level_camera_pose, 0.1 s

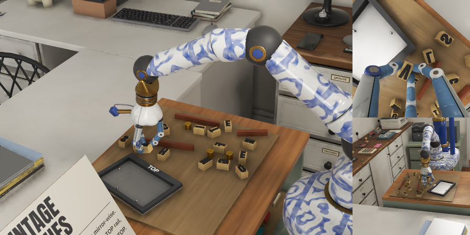R -132 920 1298, -9 99 5, 44 0 90, 18, tips 0 -29 146, 10 5 147, -10 5 146. Base. Camera 988, -2 54 84, 100 5 0
R467730574491599505544500590018t500500500i500500500m500500500 B500500500

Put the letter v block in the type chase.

R468730564486599494504507600004t500507498i500496499m501496499
